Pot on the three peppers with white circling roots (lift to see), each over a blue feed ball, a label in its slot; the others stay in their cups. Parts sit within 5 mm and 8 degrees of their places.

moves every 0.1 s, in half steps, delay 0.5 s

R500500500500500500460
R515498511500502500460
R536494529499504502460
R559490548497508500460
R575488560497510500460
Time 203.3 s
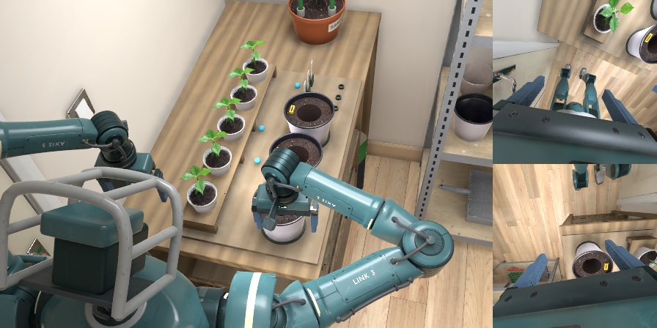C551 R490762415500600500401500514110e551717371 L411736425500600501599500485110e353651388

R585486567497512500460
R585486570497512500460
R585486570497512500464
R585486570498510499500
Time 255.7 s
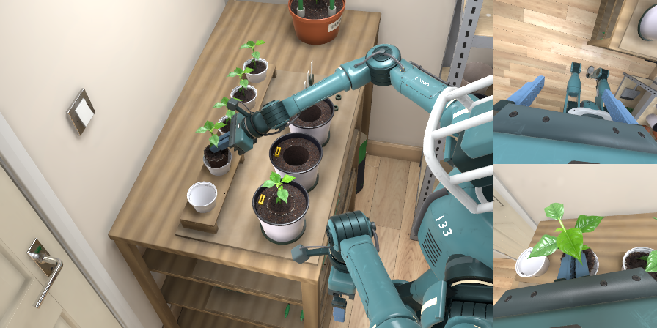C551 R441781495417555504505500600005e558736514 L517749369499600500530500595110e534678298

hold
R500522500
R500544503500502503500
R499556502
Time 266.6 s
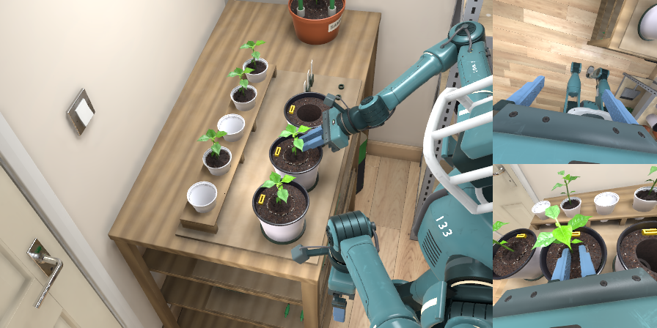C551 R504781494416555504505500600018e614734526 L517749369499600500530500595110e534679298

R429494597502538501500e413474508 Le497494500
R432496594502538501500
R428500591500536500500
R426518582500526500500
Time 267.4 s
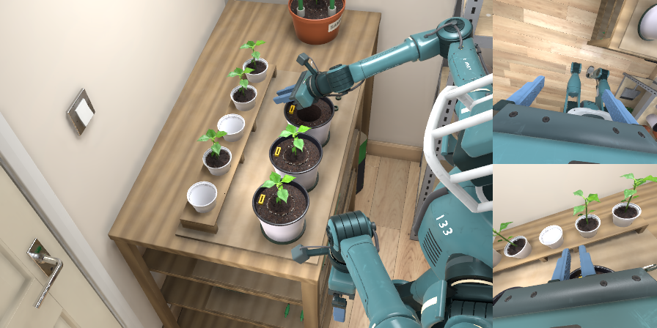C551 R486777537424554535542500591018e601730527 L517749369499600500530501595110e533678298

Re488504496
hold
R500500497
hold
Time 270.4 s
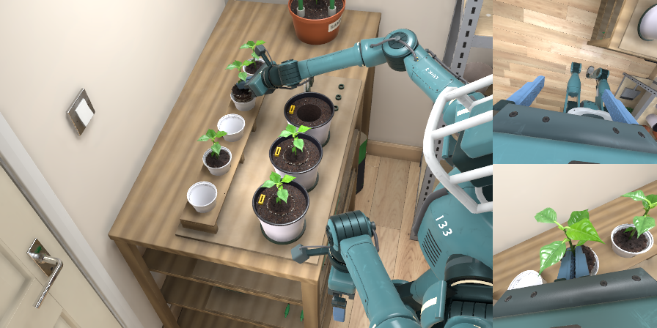C551 R460782559429554546555500584005e570730520 L517749369499600500530500595110e534678298

hold
R500472500
R501444498
R510418493502500501500
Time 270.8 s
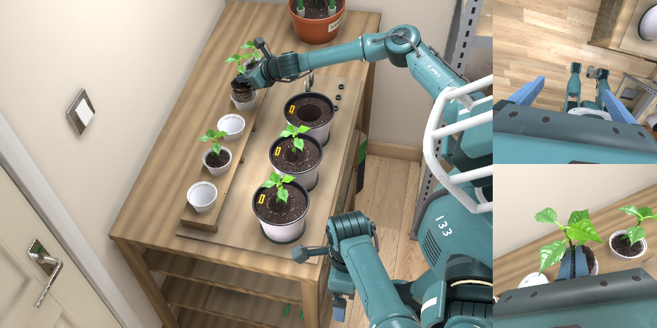C551 R460778559430555545555500584005e571728521 L517749369499600500530500595110e534678298

R525414483e536462509
R550434469
R573466457
R587488449
R589496446
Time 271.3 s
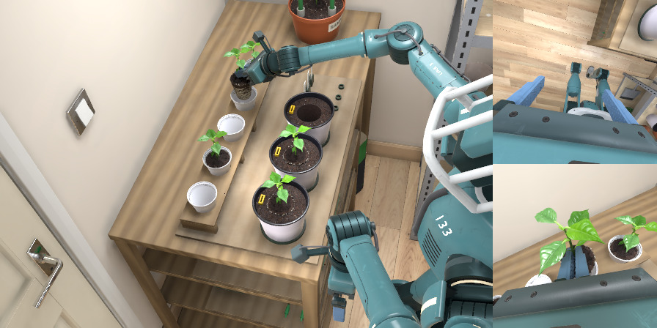C551 R460770558430555546555500584005e572726521 L517749369499600500530500595110e534678298

R590500444500498500500
R590502444
R590502444
R589504446
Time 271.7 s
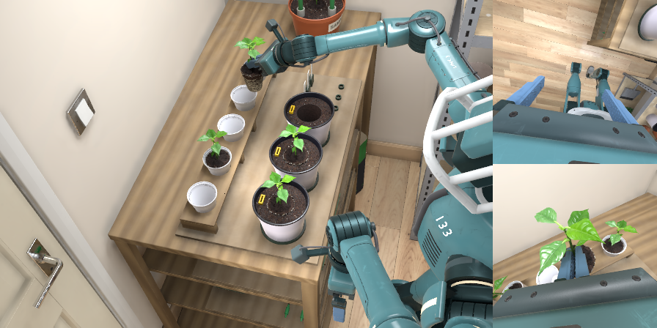C551 R472758551430554546555500584005e584721524 L517749369499600500530500595110e534679298

R584516450
R572532456
R546546471
R521550488
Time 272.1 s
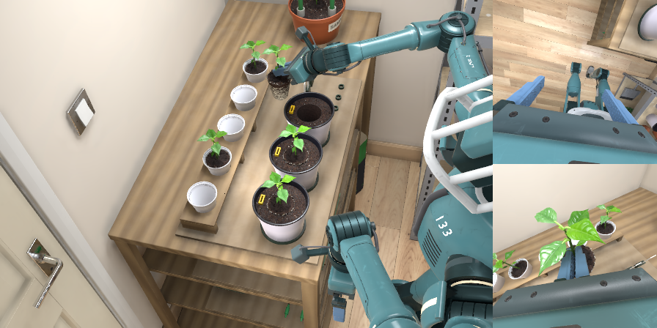C551 R491758540429554546554500584005e603726527 L517749369499600500530500595110e534679298

R504534498
hold
hold
hold
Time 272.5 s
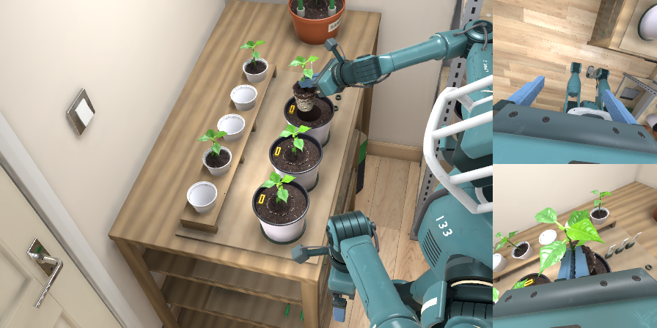C551 R508762530429554545554500584005e618733525 L517749369499600500530500595110e534679298

hold
R500520500
R499544502500502500500
R500558503
R500556503
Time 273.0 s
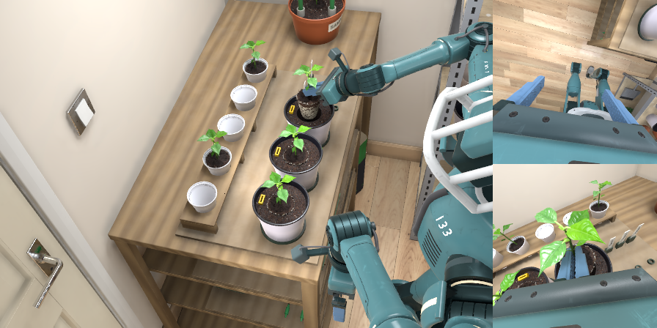C551 R509768529429554545554500584005e620734525 L517749369499600500530500595110e534679298

R502544501
R500534500
R500526500
R500524500
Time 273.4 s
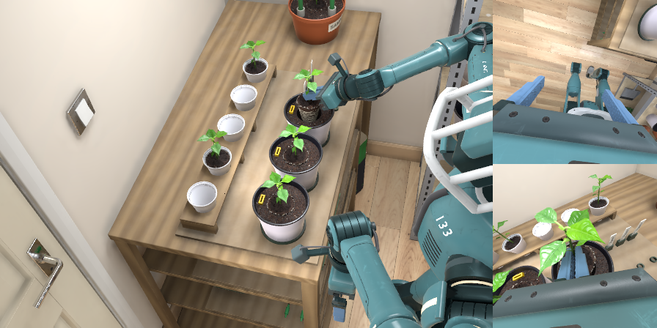C551 R509774530430554546555500584005e620734525 L517749369499600500530500595110e534679298

R501516498
hold
hold
R500500500
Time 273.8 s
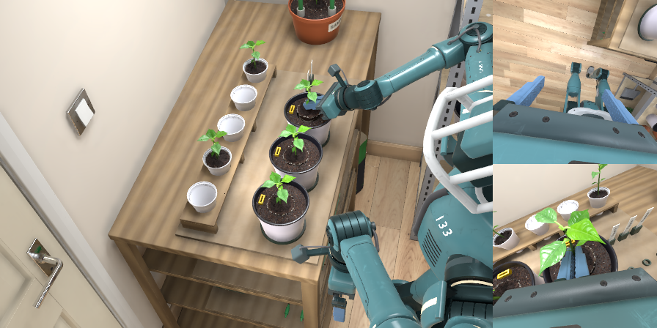C551 R509783530430554546555500584005e618735525 L517749369499600500530500595110e534679298

R500500500500500500513
hold
hold
hold
hold
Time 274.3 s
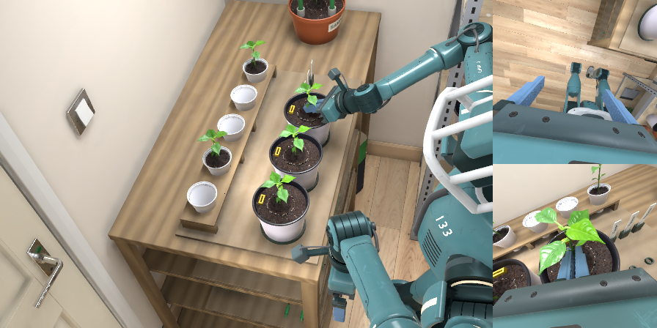C551 R509785530430554546555500584005e617735526 L517749369499600500530500595110e534679298

hold
R520484490
R539470487
R546464521
R539472565501500498500e565522476
R529480593501494496500
